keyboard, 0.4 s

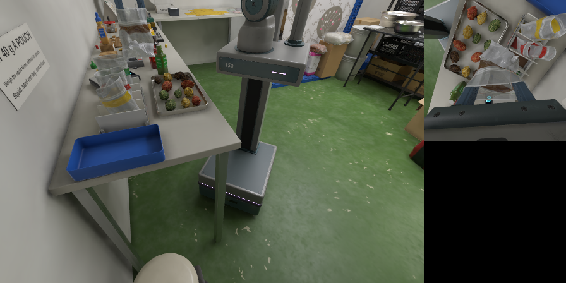R -261 116 752, 0 100 0, -62 0 -79, 63. Base. Camera 1236, 0 66 75, 100 0 0

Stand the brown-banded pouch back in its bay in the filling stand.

> a1 r1 w1
